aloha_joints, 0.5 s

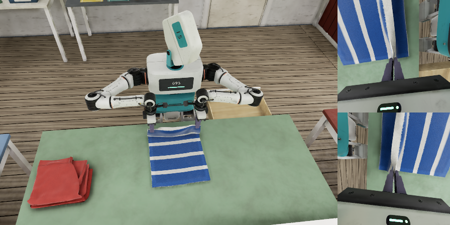R joints 98 48 -85 133 101 -94 -5, 311 -162 926, 0 0 -100, 100 1 0, 6. L joints 93 38 -80 131 100 -97 4, 307 117 927, 0 0 -100, -100 -1 0, 5. Torso joints 303. Base. Camera 1225 -173 2125, -65 8 -75, 11 99 1
[1.625, 0.658, -1.400, 2.278, 1.739, -1.694, 0.077, 0.04, 1.704, 0.843, -1.481, 2.329, 1.762, -1.645, -0.085, 0.05, 0.303, 0.000, 0.000, 0.000]

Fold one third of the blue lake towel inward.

[1.552, 0.648, -1.433, 2.097, 1.755, -1.695, -0.091, 0.00, 1.631, 0.804, -1.519, 2.140, 1.781, -1.654, -0.236, 0.05, 0.303, 0.000, 0.000, 0.000]
